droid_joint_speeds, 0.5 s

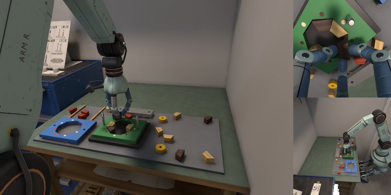R joints -4 14 108 -1 48 -6, 429 32 81, -1 0 -100, 98 20 -1, 19, tips 0 -17 146, 17 10 146, -14 9 146. Torso joints 190. Base. Camera -138 -256 417, 87 27 -41, 28 -96 -4

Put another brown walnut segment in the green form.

[0.03, 0.04, 0.00, 0.09, -0.01, 0.03, 0.97, 0.000, 0.000, 0.000, 0.000, 0.000, 0.000, 0.000, 0.000, 0.000, 0.000, 0.000, 0.000, 0.000]
